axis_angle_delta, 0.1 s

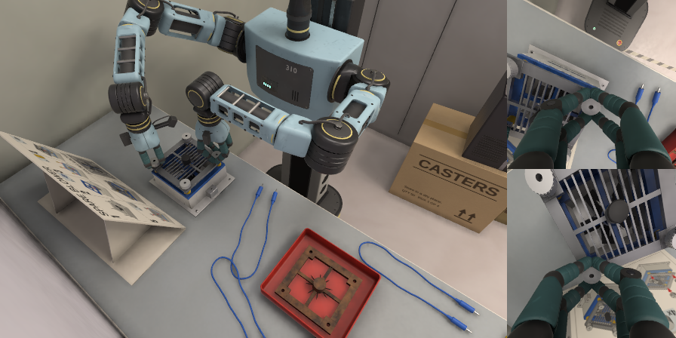R 515 -144 109, 0 0 -100, 41 91 0, 0, tips 19 -5 131, 19 6 131, -19 6 132, -19 -6 131. L 392 -22 109, 0 0 -100, -43 90 0, 0, tips 19 4 131, 19 -7 132, -19 -5 131, -19 6 131. Base. Camera 786 460 806, -47 -41 -78, -63 78 -3

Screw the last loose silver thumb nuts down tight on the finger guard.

right position: 0.0 0.0 -0.1; rotation: 0.00 0.00 1.00 29.5; gripper: 0.4; thumb: 0.0 -0.9 0.0; index: 0.0 0.8 0.0; middle: 0.0 0.8 0.0; ring: 0.0 -0.8 0.0
left position: 0.0 0.0 0.1; rotation: 0.00 0.00 1.00 29.5; thumb: -0.1 0.7 0.0; index: 0.0 -0.4 -0.1; middle: 0.0 -0.6 -0.1; ring: 0.0 0.5 -0.1
base: 0.0 0.0 0.0
